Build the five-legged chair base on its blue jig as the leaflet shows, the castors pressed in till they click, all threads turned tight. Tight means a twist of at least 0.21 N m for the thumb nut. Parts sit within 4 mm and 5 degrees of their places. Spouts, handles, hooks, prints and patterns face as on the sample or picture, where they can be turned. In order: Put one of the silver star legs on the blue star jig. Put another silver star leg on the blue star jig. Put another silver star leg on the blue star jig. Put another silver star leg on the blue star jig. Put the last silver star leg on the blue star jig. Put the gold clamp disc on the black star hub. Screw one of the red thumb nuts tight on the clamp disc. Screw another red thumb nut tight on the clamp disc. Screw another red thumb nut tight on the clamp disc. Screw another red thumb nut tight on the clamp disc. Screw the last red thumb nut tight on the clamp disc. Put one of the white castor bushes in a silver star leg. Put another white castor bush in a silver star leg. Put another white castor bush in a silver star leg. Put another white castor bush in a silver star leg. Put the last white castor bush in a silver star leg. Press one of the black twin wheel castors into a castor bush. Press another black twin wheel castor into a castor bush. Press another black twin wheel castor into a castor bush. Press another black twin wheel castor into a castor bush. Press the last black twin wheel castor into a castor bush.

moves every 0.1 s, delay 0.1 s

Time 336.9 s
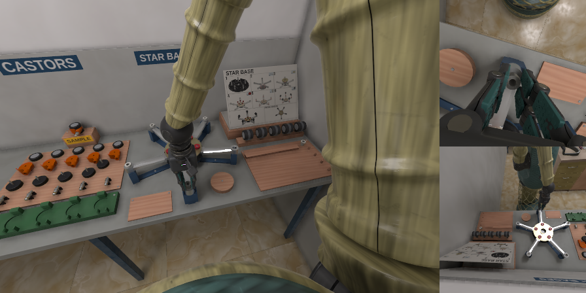C541 R474624346500600500403500476020e525462317 E476542

R500517501
R499517501
R499517501
R499515500500500500500
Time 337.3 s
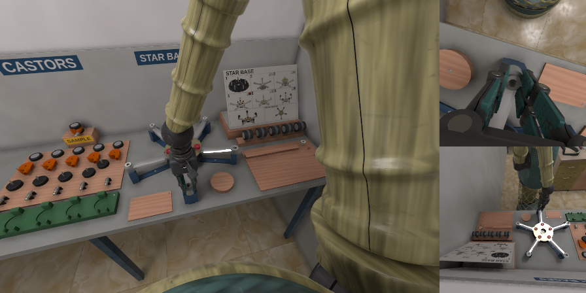C541 R474627347501600500403501476021e522463319 E476542

R500514500
R500506500
R500498500
R500496500
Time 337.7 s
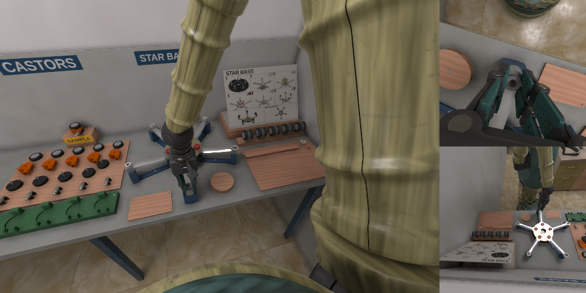C541 R474627346501600500403501476020e522463318 E476542

hold
hold
R499496500500500500512
hold
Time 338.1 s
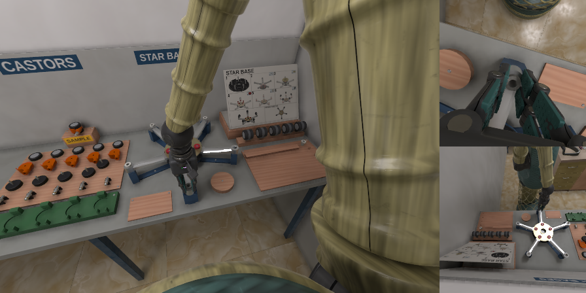C541 R474627346501600499403501476022e522463318 E476542

hold
hold
R502495501500501500500
R504486502500504500500
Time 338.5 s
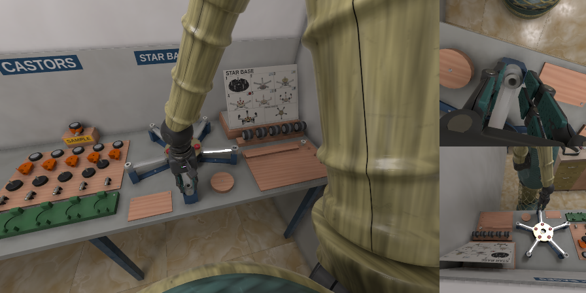C541 R474626346501600500403501476032e523462318 E476542

R513481507500508500500
R528482517500511500500e531492495
R540488524500513500500e535494500
R546495528500515500500e531497502
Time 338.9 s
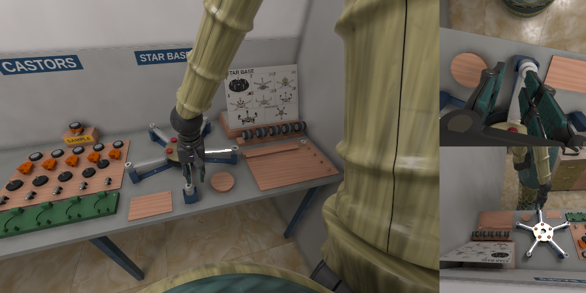C541 R483618352500600500401500490032e532459315 E476542

R547499528500515500500e526500504
R547501528500514499500e523501505
R547502528501514499500e521502506
R547504528501515499500e520503506
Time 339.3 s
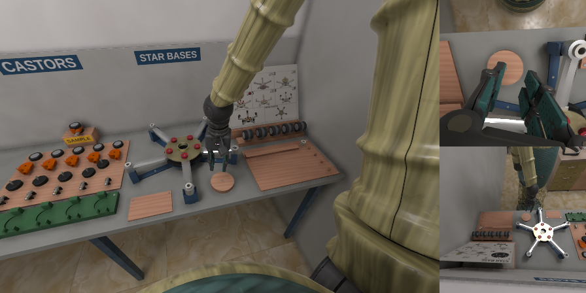C541 R504618364500600499401500512032e546458317 E476542

R547504528501515499500
R547503528500514499500
R547503529500514499500
R548504529501515499500
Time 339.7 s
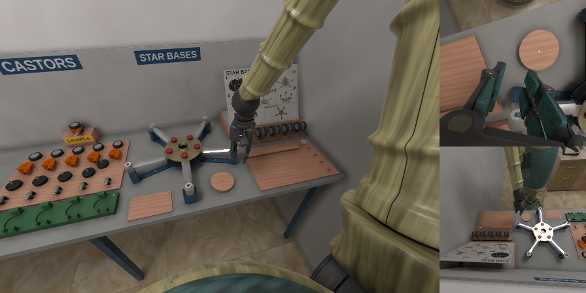C541 R527619378499600499407500536032e560461321 E476542

R547503529501515499500e519507509
R546503528501514499500e521508510
R548503528501515499500
R548503529500515499500
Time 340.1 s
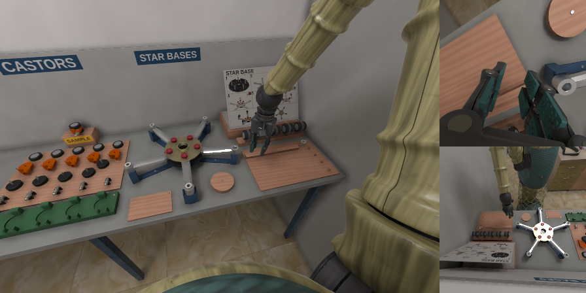C541 R548621390499600499417500556032e569465325 E476542

R547503529500514499500
R547503529501514499500e517512511
R547503529501515499500e517512512
R547503529500515499500e516513513
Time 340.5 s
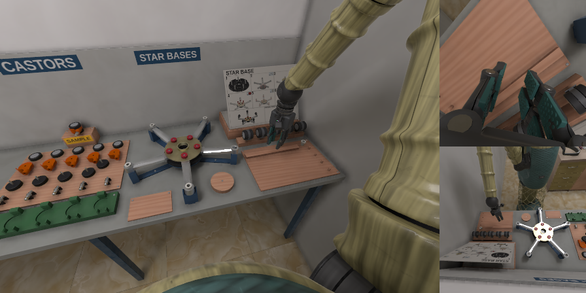C541 R569622403499600499432500573032e579470330 E476542

R547503529500514499500e515514513
R547504528501514499500e515515513
R546504528501514499500e515516513
R546504528501515499500e515518515
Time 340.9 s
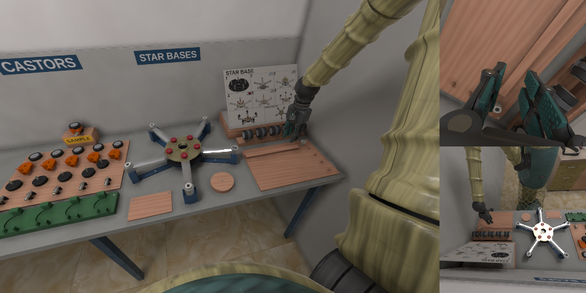C541 R590624416499600499450501586032e587477336 E476542

R545505527501515499500
R543507526501514499500
R535509522500513500500
R523510514500511500500
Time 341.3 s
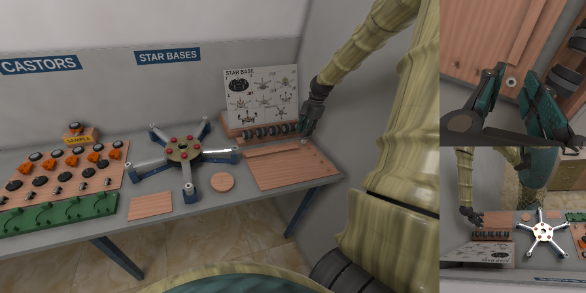C541 R608627427499600499470501595032e593486342 E476542

R512508507501507499500
R503502502
hold
hold
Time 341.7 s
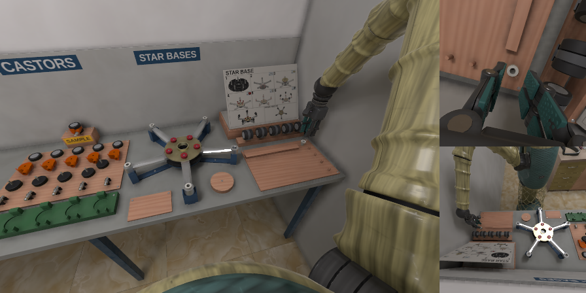C541 R611630429500600499476501597032e593488345 E476542

hold
R500507500
R500515500
R499523500
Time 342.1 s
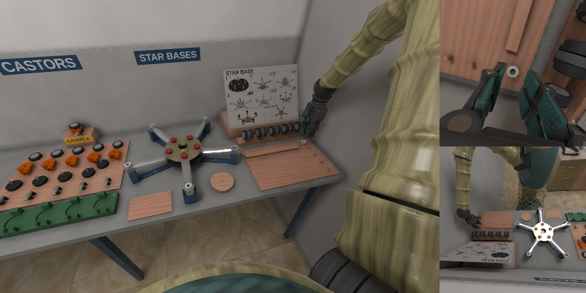C541 R612632429500600500476500597032e593489345 E476542

R499526500e505515511
R500523499
R500515499
R499507499
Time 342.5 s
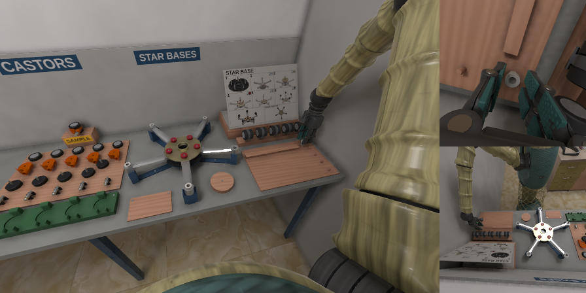C541 R611642429500600499476501597032e594494350 E476542

hold
hold
R500499499500500500479
hold
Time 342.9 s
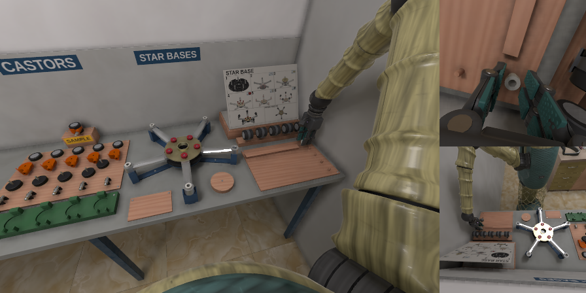C541 R611643429500600500476500597032e594496351 E476542

hold
hold
R499498500
R499490500
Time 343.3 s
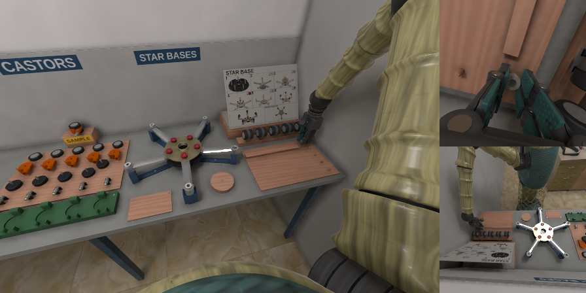C541 R611643429500600500476500597020e594496351 E476542

R498481499
R489475496500496500500
R478474494500491500500
R470478492500486500500
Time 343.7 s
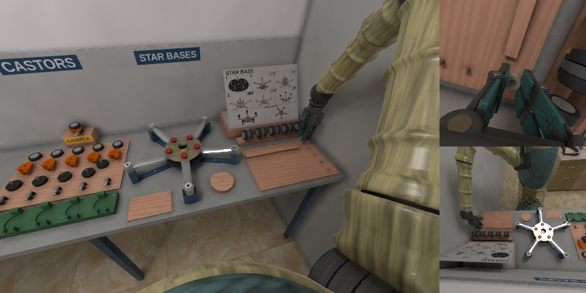C541 R608635428500600500471500596020e593491347 E476542

R465483490499483500500e493484488
R463486490499482500500e493486489
R463487490500482500500e492487490
R461488490500482500500e492488490
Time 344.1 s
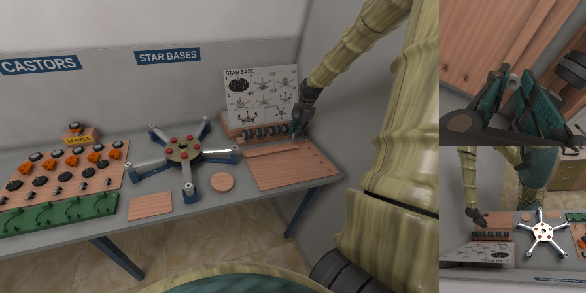C541 R593628424500600500448500585020e589484342 E476542

R461488490500482500500
R462489490500482501500
R462489490499482501500
R463490490499482500500
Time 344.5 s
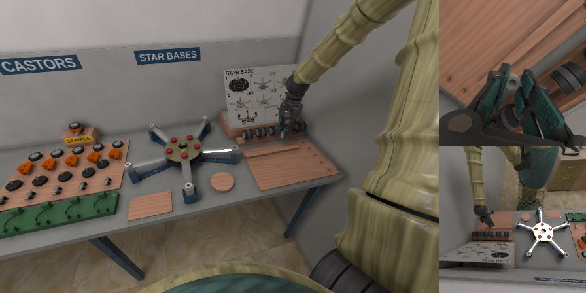C541 R576623419500600500426500568020e585478338 E476542

R462489490500482500500
R461489490500482501500e496493493
R462489490500482500500e498494494
R463489490500482500500e496495495
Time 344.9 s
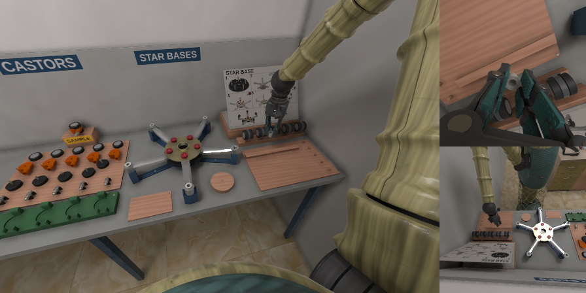C541 R560618415500600500410500544020e581474335 E476542

R462489490500482501500
R462489489499482501500
R462489490499482500500
R462491490500482500500
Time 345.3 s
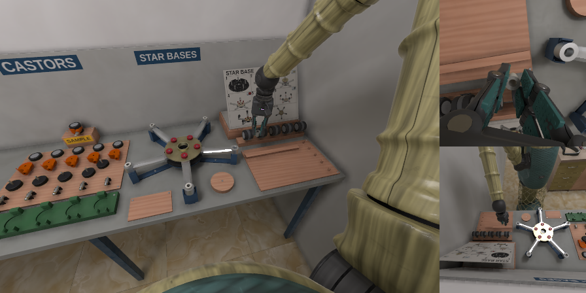C541 R543613411500600500402501517020e578472333 E476542

R462492490500482501500e496499499
R462493490500482501500e497500501
R464495491500483500500e494501503
R471499493500485500500e495502505
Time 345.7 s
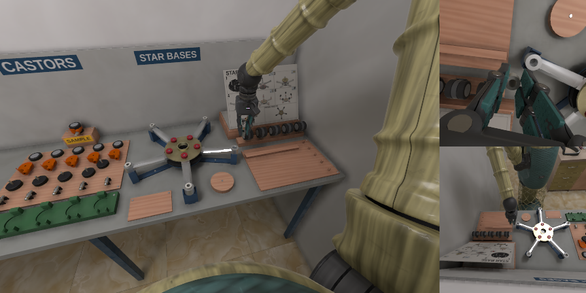C541 R526610406501600500401501490020e574471332 E476542

R481503495500489501500e498504506
R491503497499494501500
hold
hold
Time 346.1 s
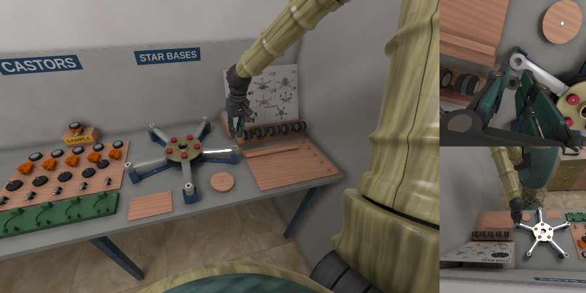C541 R519611404500600499403500476020e572472334 E476542

hold
hold
hold
R499508494
R499516489
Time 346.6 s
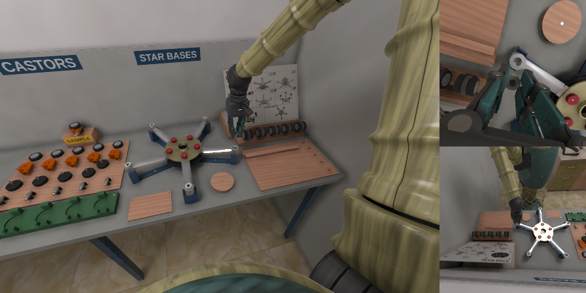C541 R519611404500600499403500476020e572472334 E476542

R499520488501500500500
R499519491
R500515495
R500511498
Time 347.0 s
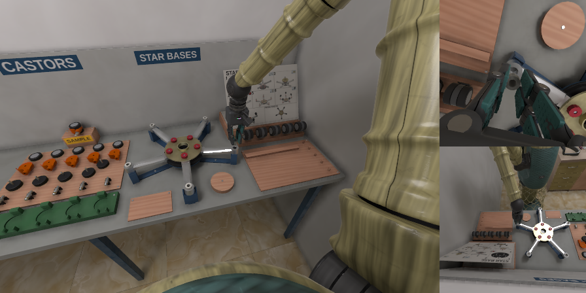C541 R519619400500600500403500476020e569472336 E476542

R500510500
R500509500
R499507500
hold
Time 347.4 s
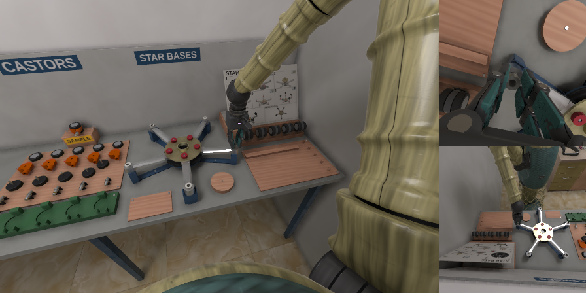C541 R519623400500600500403500476020e567474339 E476542

hold
R500508500
R500513500
R499515500
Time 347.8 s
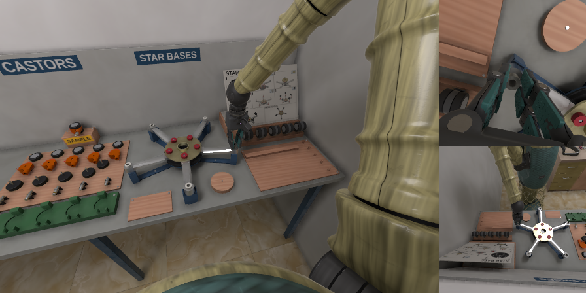C541 R519624400500600500403500476020e566474339 E476542

R499517500e497509510
R499518500
R500517500
R500516500
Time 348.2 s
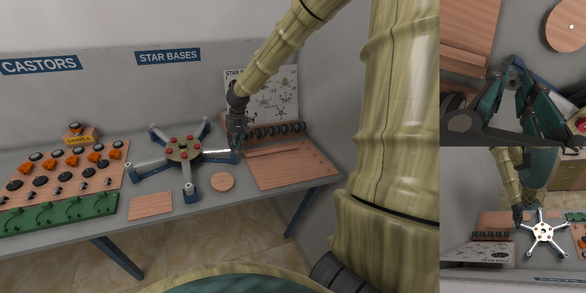C541 R519627400500600501403500476020e565476341 E476542

R500513500
R500505500
R500497500
R500496500
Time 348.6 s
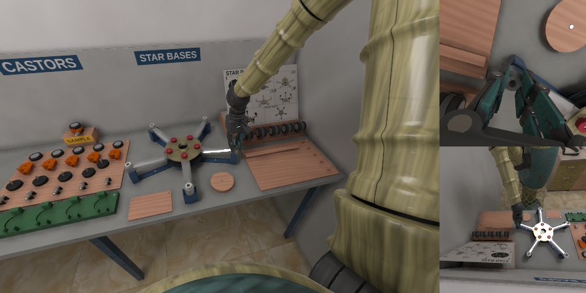C541 R519627400500600500403500476020e566475340 E476542

R499495500
hold
hold
R499495500500500500512
hold
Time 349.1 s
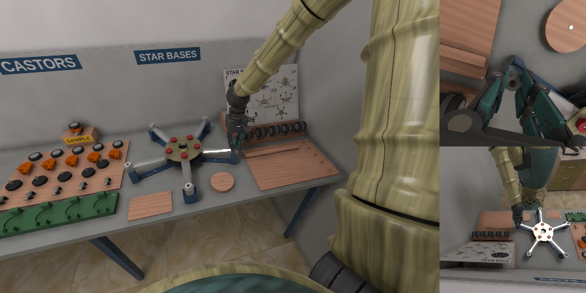C541 R519627399500600500403500476020e566475340 E476542

hold
hold
R501497500
R503487501
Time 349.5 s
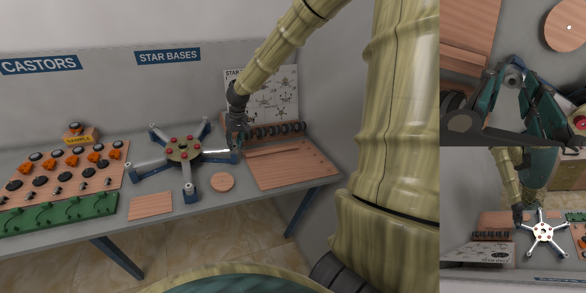C541 R519625400500600500403500476032e566475340 E476542

R512481505501500500524
R526481513
R537485521e536504495
R543492524
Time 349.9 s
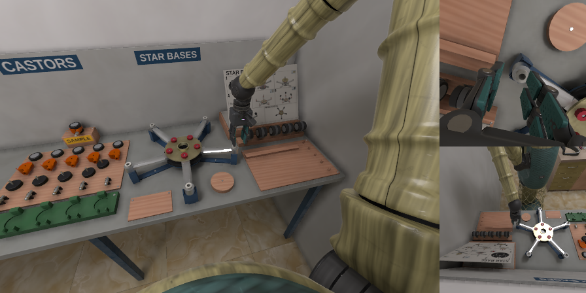C541 R525618403500600501403500476048e573473336 E476542

R545496525501499500500
R545498524
R545499524e530513501
R545501525501500500500e530515502
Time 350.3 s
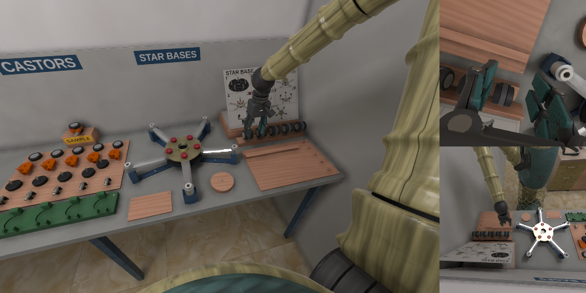C541 R544616414499600501403500475056e588477335 E476542

R546502525e527514502
R545500525e525515502
R544500524501500499500e524516502
R544500524e523516502
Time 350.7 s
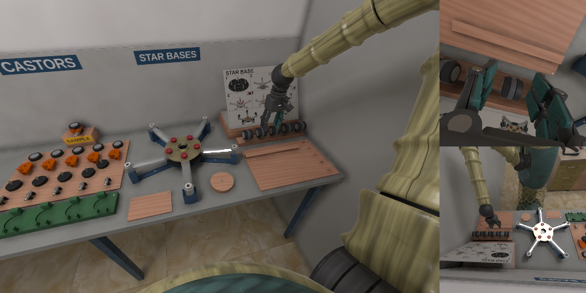C541 R567616426499600502403499475056e604486336 E476542

R545501524501499500500
R545501525
R545501525501500499500
R544501524502500499500e518519505
